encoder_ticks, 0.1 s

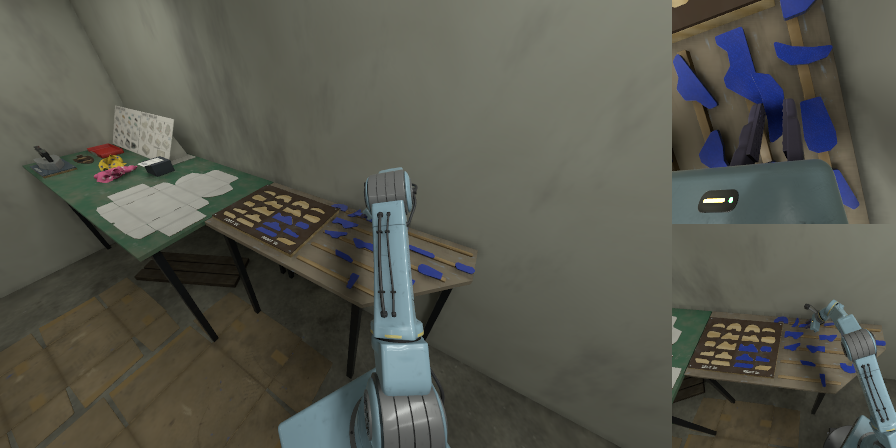R joints 25 51 -22 76 51 66 56, 669 -318 66, 58 27 -77, 46 -89 4, 22. Torso joints 420. Head -26 38. Camera 18 147 620, 71 -35 -62, -44 -90 0
2330,2627,1799,2912,2623,2796,2680,22,420,1751,2480

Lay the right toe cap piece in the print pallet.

2274,2658,1792,2849,2633,2776,2762,19,420,1751,2481
